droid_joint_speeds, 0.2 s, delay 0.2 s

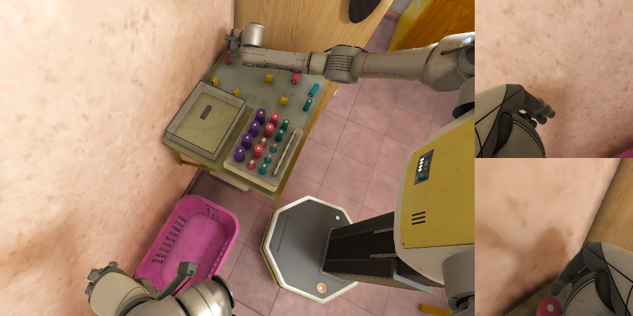R joints 29 30 -16 49 1 -48 90, 737 -554 69, 32 13 -94, 38 -92 0, 25, tips 14 22 134, 16 80 135, 7 47 80, -11 44 71. L joints 24 50 -10 130 41 -98 41, 579 344 380, 0 0 -100, -100 0 0, 104, tips 9 10 133, 25 -112 135, 6 -113 135, -11 -113 131. Torso joints 910. Base. Camera 426 245 950, 10 -36 -93, -93 -35 3

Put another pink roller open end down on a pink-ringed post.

[0.01, -0.01, 0.00, -0.03, -0.01, 0.02, 0.01, 0.85, 0.002, 0.008, 0.000, 0.001, -0.016, 0.000, 0.000, 0.000, 0.000, 0.000, 0.000, 0.000, 0.00, 0.00, 0.00, 0.00, 0.00, 0.00, 0.00, 0.00, 0.000, 0.000, 0.000, 0.000, 0.000, 0.000, 0.000, 0.000, 0.000, 0.000, 0.000, 0.000, 0.000, 0.000, 0.000, 0.00]
